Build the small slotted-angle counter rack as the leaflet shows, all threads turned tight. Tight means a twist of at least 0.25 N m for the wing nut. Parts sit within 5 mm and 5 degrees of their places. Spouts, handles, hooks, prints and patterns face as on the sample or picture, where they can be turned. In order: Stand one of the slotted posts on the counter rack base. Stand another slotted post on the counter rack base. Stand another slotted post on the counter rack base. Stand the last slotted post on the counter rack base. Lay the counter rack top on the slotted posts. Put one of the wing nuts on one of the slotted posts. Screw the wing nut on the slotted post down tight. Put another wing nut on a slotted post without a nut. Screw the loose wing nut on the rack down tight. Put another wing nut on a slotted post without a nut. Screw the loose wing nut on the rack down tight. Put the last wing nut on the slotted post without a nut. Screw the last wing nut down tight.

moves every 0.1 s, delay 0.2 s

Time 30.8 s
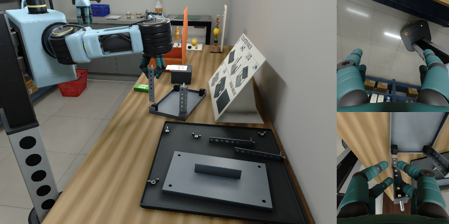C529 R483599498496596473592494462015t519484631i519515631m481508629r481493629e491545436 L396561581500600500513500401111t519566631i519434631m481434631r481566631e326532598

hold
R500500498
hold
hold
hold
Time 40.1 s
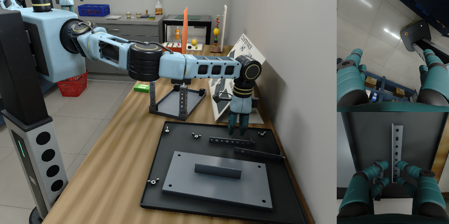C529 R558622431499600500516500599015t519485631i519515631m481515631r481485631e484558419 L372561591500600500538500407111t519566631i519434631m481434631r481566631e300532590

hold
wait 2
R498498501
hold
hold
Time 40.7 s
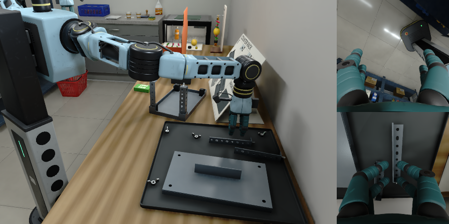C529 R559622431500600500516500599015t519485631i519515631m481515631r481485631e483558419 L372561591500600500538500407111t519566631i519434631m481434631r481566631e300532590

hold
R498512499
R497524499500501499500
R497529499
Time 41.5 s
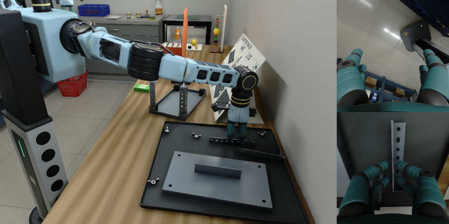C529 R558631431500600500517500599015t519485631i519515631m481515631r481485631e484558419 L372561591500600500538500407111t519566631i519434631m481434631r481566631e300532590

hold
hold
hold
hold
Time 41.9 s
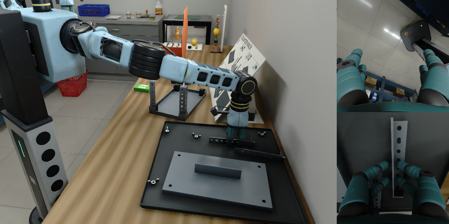C529 R558634431500600500517500599014t519485631i519515631m481515631r481485631e485558420 L372561591500600500538500407111t519566631i519434631m481434631r481566631e300532590

Ri500501501r500509500
Rr500517493
Rr500517493
Rm500486496r500516492
Rm500483493r500516491
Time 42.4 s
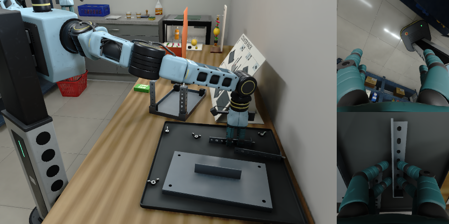C529 R558634431500600500517500598014t519485631i519515631m481515631r481493629e485558420 L372561591500600500538500407111t519566631i519434631m481434631r481566631e300532590

Rm500483492r500515490
Rm500483492r500515490
hold
hold
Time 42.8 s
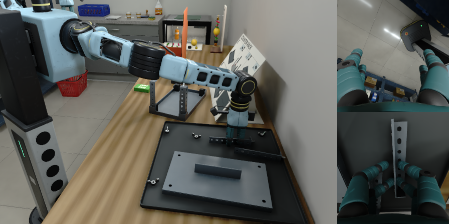C529 R558634431500600500517500598015t519485631i519516631m481511630r481498627e485558420 L372561591500600500538500407111t519566631i519434631m481434631r481566631e300532590

R498493500500500503500m500490496r500509495
R496485500500500506500
R493475501501500509500
R489468501502500511500
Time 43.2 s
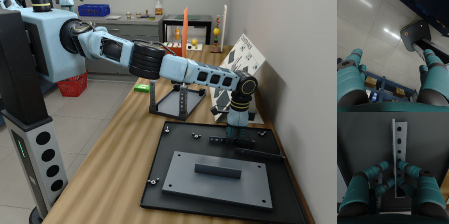C529 R558633431498600501517500598015t519485631i519516631m481512630r481498627e485558420 L372561591500600500538500407111t519566631i519434631m481434631r481566631e300532590

R485465503502499513500
R481465503502499514500m500493497r500505497
R478468504502500514500
R475471504503500514500
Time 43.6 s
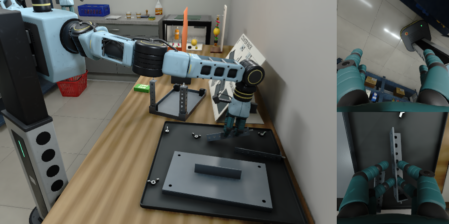C529 R554623431485599502517500599015t519485631i519516632m481512630r481498627e486557422 L372561591500600500538500407111t519566631i519434631m481434631r481566631e300532590

R471475505503500514500
R471477505503500514500
R478475504502500510500
R487474502501500506500
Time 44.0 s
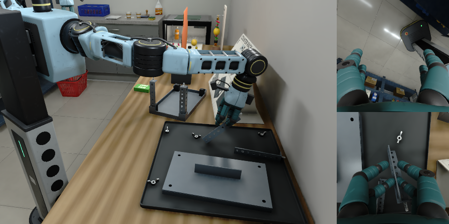C529 R547615433472596505517500599015t519485631i519516632m481512630r481498627e486556422 L372561591500600500538500407111t519566631i519434631m481434631r481566631e300532590

R494479501
hold
R499495500
hold
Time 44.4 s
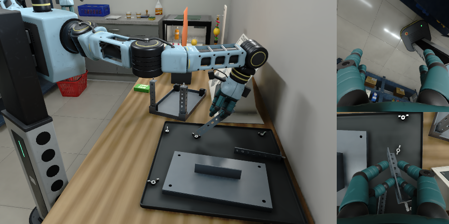C529 R541606434464593507517500599015t519485631i519516632m481512630r481498627e485556421 L372561591500600500538500407111t519566631i519434631m481434631r481566631e300532590

hold
hold
R498496500r500503498
R498493500
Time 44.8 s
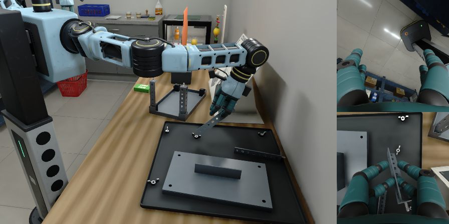C529 R541606434463593506517500599015t519485631i519516632m481512630r481498627e485556421 L372561591500600500538500407111t519566631i519434631m481434631r481566631e300532590

R498490500
R499489500m500496498r500504498
R499491500
Rr500503499
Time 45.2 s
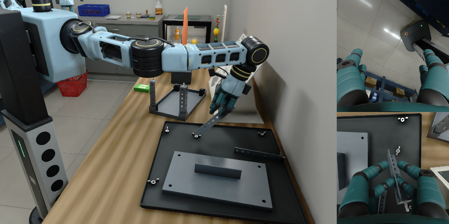C529 R541604434463593506517500599015t519485631i519516632m481512630r481497627e485555421 L372561591500600500538500407111t519566631i519434631m481434631r481566631e300532590

hold
hold
hold
hold
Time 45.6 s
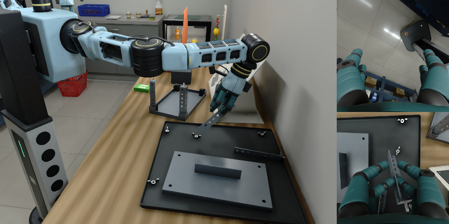C529 R541602434463593506517500599015t519485631i519516632m481512630r481497627e486555421 L372561591500600500538500407111t519566631i519434631m481434631r481566631e300532590

hold
Rm500483492r500512492
hold
Rr500512492
Rm500485493
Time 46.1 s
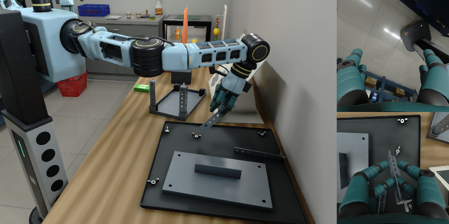C529 R541602434463593506517500599015t519485631i519516632m481512630r481497627e486555421 L372561591500600500538500407111t519566631i519434631m481434631r481566631e300532590

hold
Rr500511493
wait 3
R502496514504490500500
R506492530509478500500
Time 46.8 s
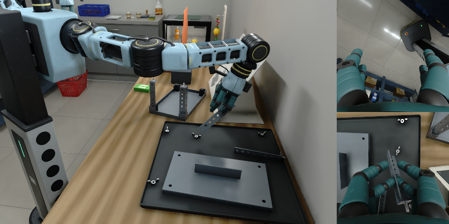C529 R541602434463593506517500599015t519485631i519516632m481511630r481498626e486555421 L372561591500600500538500407111t519566631i519434631m481434631r481566631e300532590

R511488548514464499500
R513486561518454499500
R513485569521449499500
R511484572523447499500e522483549
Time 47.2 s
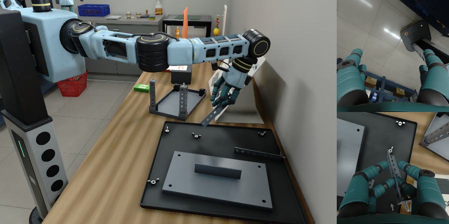C529 R543601442462592506496492600015t519485631i519516632m481511630r481498626e489553426 L372561591500600500538500407111t519566631i519434631m481434631r481566631e300532590

R506484572524447499500
R502484572524447499500
R496486572525447499500
R490487572525447500500
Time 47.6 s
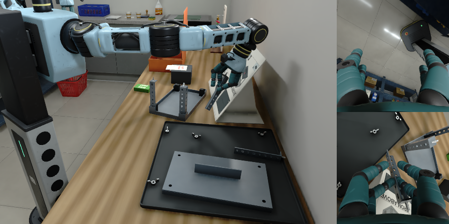C529 R548595469458591505435466568015t519485631i519516632m481511630r481498626e497548441 L372561591500600500538500407111t519566631i519434631m481434631r481566631e300532590

R482489571526448500500
R475491569526448500500
R468493566527448500500
R463497563527448500500
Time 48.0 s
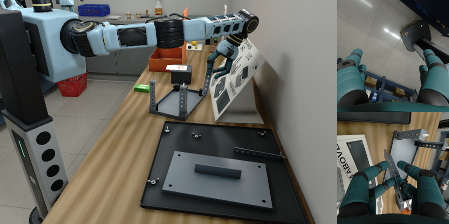C529 R545592490456589504412455514015t519485631i519516632m481511630r481498626e500546456 L372561591500600500538500407111t519566631i519434631m481434631r481566631e300532590

R461505561528449500500
R461514557528450501500
R470525543525456501500
R480530528521464501500e501512514
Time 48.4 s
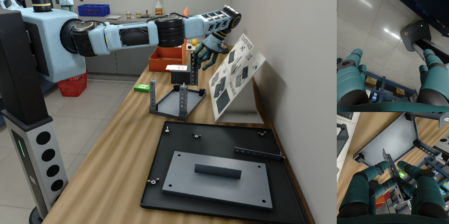C529 R533592515452588504428463441015t519485631i519516632m481511630r481498626e501546462 L372561591500600500538500407111t519566631i519434631m481434631r481566631e300532590

R490524513514478501500e500507508
R495513504
R498504500503497500500
hold
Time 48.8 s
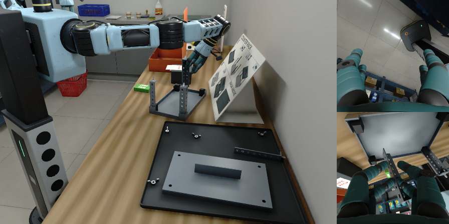C529 R526601525450586504458479412015t519485631i519516632m481511630r481498626e501550467 L372561591500600500538500407111t519566631i519434631m481434631r481566631e300532590

hold
hold
B500500505
B501501519
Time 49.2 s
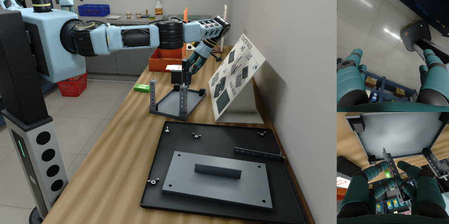C529 R526601525450586504459480411015t519485631i519516632m481511630r481498626e501550467 L372561591500600500538500407111t519566631i519434631m481434631r481566631e300532590

R498498499 B501502537
B501502550
B502502551
B502502542
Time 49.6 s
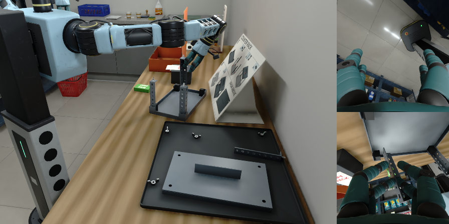C529 R523601536449586501466480408015t519485631i519516632m481511630r481498626e502550474 L365561591500600500544500410111t519566631i519434631m481434631r481566631e294532586

B501501525
hold
hold
hold
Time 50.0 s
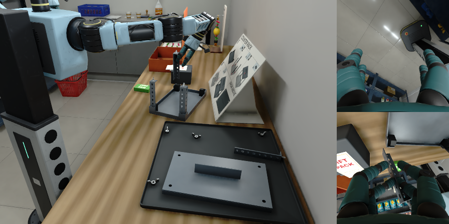C529 R516601553450586495475480405015t519485631i519516632m481511630r481498626e502550491 L353561591500600500553500415111t519566631i519434631m481434631r481566631e283532576

hold
hold
hold
R499499499
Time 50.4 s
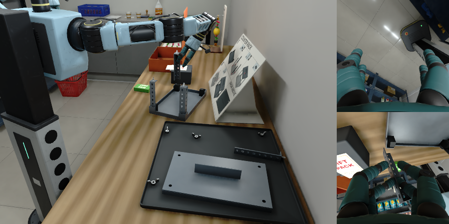C529 R517601552450586495475480405015t519485631i519516632m481511630r481498626e502550491 L354561590500600500553500415111t519566631i519434631m481434631r481566631e283532576

hold
hold
R500504497493499501500
R501508496487499502500
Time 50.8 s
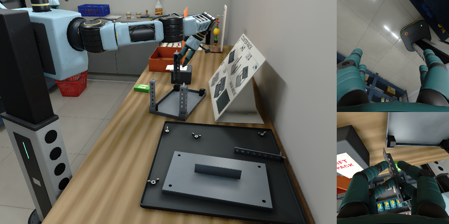C529 R517601552450586495475480405015t519485631i519516632m481511630r481498626e502550491 L354561590500600500553500415111t519566631i519434631m481434631r481566631e283532576

R500511496487499501500
R500511497
R503508494
R505504490
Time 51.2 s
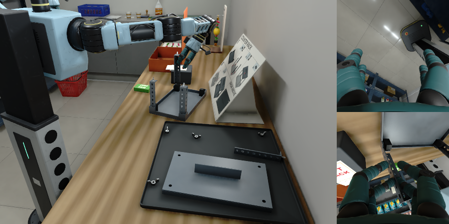C529 R517604551448584485477469408015t519485631i519516632m481511630r481498626e501551497 L354561590500600500553500415111t519566631i519434631m481434631r481566631e283532576

R504505492
R501508497
R498513501
R497517503
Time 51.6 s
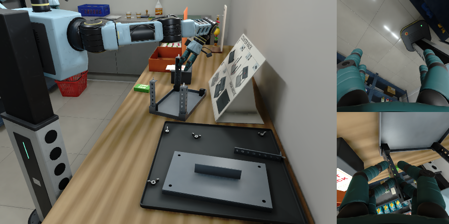C529 R519606549449584484477468408015t519485631i519516632m481511630r481498625e501552497 L353561590500600500553500415111t519566631i519434631m481434631r481566631e283532576

R497518502
R498518501
R499512500
hold
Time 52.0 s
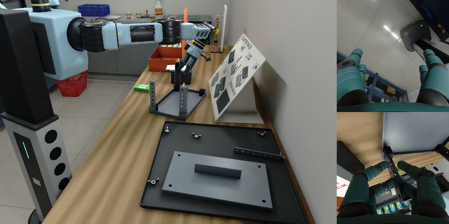C529 R518612550449584483477468408015t519485631i519516632m481511630r481498625e500554499 L353561590500600500553500415111t519566631i519434631m481434631r481566631e283532576

R499501499
hold
hold
hold
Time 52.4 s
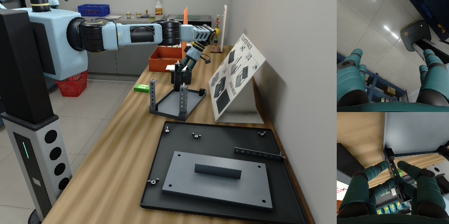C529 R518614550449584484477468408015t519485631i519516632m481511630r481498625e500556499 L353561590500600500553500415111t519566631i519434631m481434631r481566631e283532576

Rm500492497r500505497
Rm500499500r500500501
Rt500498500i500502500m500502500r500498500
Rt500497500i500503500m500503500r500497500
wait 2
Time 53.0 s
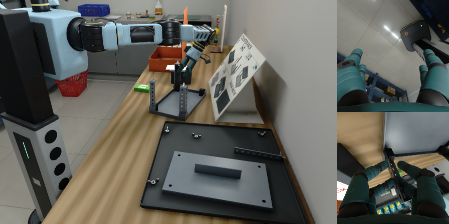C529 R518614550449584484477468408016t519484631i519516632m481513631r481497626e500556499 L353561590500600500553500415111t519566631i519434631m481434631r481566631e283532576

hold
hold
R500499497m500502500r500493503
R503498493i500499500r500490505
R509495490m500503501r500490505
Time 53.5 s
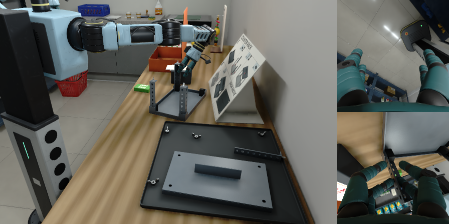C529 R518615550449584484477468408021t519482631i519519632m481515630r481495625e500556499 L353561590500600500553500415111t519566631i519434631m481434631r481566631e283532576

R516491488r500492504
R516490489r500495502
R510493493
hold
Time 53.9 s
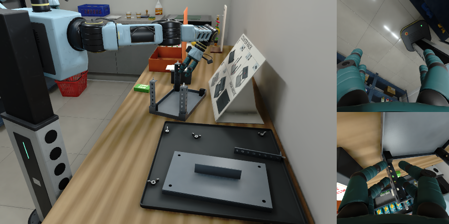C529 R521613548449584484476468408020t519482631i519518632m481517631r481485630e500555499 L353561590500600500553500415111t519566631i519434631m481434631r481566631e283532576

R500498498r500499500
hold
hold
hold
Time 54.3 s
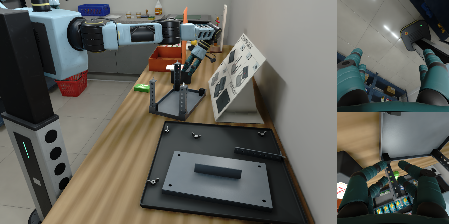C529 R524612546449584484477468408020t519482631i519518632m481518631r481483631e500555500 L353561590500600500553500415111t519566631i519434631m481434631r481566631e283532576

hold
R499500499
hold
hold
R499500499
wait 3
R499485499501500494500t500503499i500495498m500496499r500504499
R498470498502500487500t500508497i500488495m500489496r500511496
R498452494503503479500t500504499i500494498m500495498r500505499
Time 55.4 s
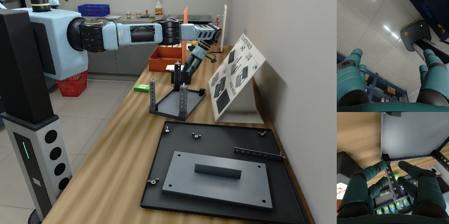C529 R524612546449584484477468408020t519482631i519518632m481518631r481482631e500555500 L353561590500600500553500415111t519566631i519434631m481434631r481566631e283532576

R499446486503509473500t500507498i500489496m500489496r500511496
R504457468501521469500t500497502i500505503m500504502r500495502
R509476451500532468500r500495502
R514494438501539470500m500507503
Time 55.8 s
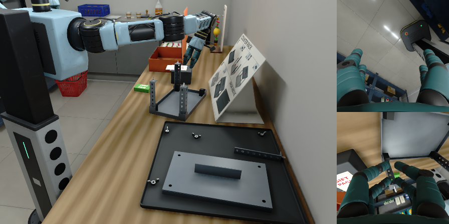C529 R524602546463592486470474408007t519487630i519510629m481511629r481489629e503547486 L354561590500600500553500415111t519566631i519434631m481434631r481566631e283532576

R516505433503543474500i500504501
R517512430503546482500
R518515429503548490500
R519517428502549496500
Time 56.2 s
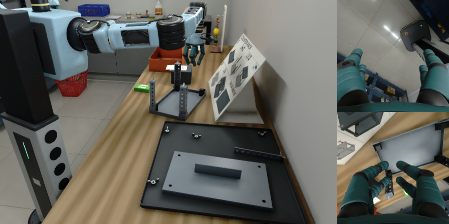C529 R529594527500600496428497430014t519485631i519515631m481514631r481485631e501549459 L353561590500600500553500415111t519566631i519434631m481434631r481566631e283532577

R520518427502549499500e475523459
R520518427502549499500e474523463
R519518427502549499500e474522468
R519518427502549499500
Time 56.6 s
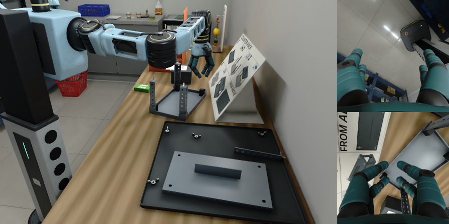C529 R537599503507600498402507480015t519484631i519515631m481515631r481485631e493557440 L354561590500600500553500415111t519566631i519434631m481434631r481566631e283532577

R519518426502549499500
R519518426502549499500e477514480
R520517426502549499500
R520517427502550499500
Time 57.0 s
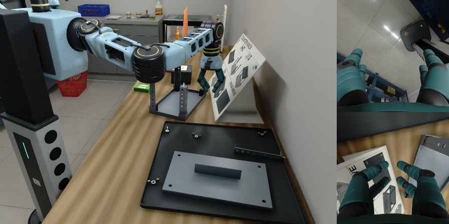C529 R543605482507600498405507530015t519484631i519515631m481515631r481485631e484564429 L354561590500600500553500415111t519566631i519434631m481434631r481566631e283532577

R520518427502550498500
R519518426502550498500e491506494
R519517426502549498500e495506498
R519517426502549498500e502505503
